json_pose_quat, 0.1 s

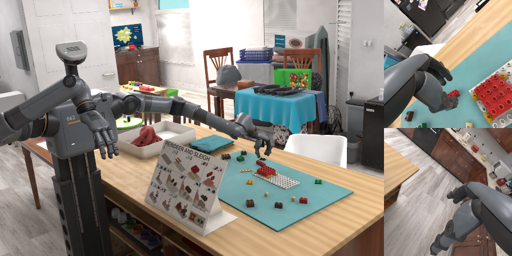R 494 -102 409, 0 0 -100, 100 0 0, 96, tips 17 -13 122, 29 106 123, 6 107 125, -18 107 121. L 394 795 93, -1 0 -100, -15 -99 0, 36, tips 17 -21 123, 26 -74 125, 6 -74 125, -13 -40 67. Base. Camera 1701 -639 862, -76 58 -30, 62 78 -8
{"right": {"position": [0.494, -0.102, 0.409], "rotation": [0.000, -0.707, -0.707, 0.000], "gripper": 0.096, "thumb": [0.017, -0.013, 0.122], "index": [0.029, 0.106, 0.123], "middle": [0.006, 0.107, 0.125], "ring": [-0.018, 0.107, 0.121]}, "left": {"position": [0.394, 0.795, 0.093], "rotation": [0.000, -0.997, 0.074, 0.003], "gripper": 0.036, "thumb": [0.017, -0.021, 0.123], "index": [0.026, -0.074, 0.125], "middle": [0.006, -0.074, 0.125], "ring": [-0.013, -0.040, 0.067]}, "base": [0.000, 0.000, 0.000]}

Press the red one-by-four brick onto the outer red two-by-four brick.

{"right": {"position": [0.495, -0.102, 0.408]}, "left": {"position": [0.369, 0.809, 0.080], "rotation": [0.001, -0.997, 0.083, 0.002], "gripper": 0.030, "thumb": [0.017, -0.023, 0.123], "index": [0.026, -0.070, 0.124], "middle": [0.006, -0.069, 0.124]}}
